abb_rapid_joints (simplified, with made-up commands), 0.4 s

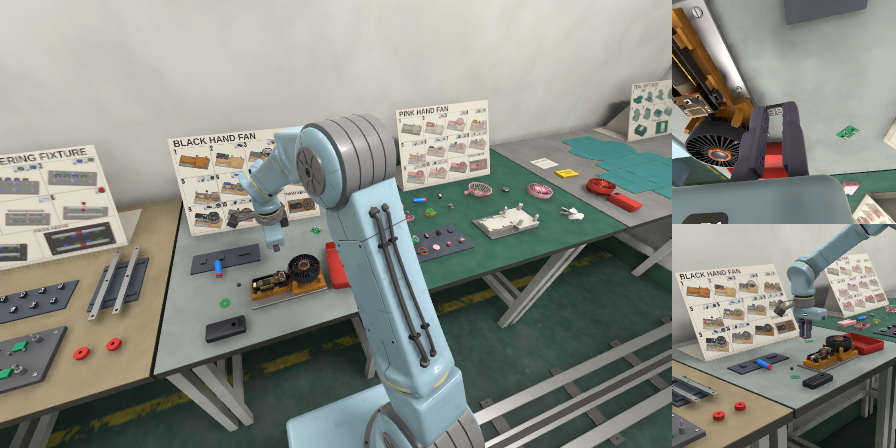R joints -13 30 6 98 -21 61 95, 551 156 75, 1 0 -100, 100 1 1, 15. Torso joints 388. Base. Camera 20 158 584, 71 -24 -66, -32 -95 0
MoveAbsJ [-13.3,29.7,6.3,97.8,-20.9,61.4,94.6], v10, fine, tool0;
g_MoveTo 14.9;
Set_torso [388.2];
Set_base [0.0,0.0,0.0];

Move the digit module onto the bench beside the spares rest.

MoveAbsJ [-12.9,37.7,5.4,93.1,-20.0,56.1,95.3], v200, fine, tool0;
g_MoveTo 9.2;
Set_base [0.0,-0.2,0.0];
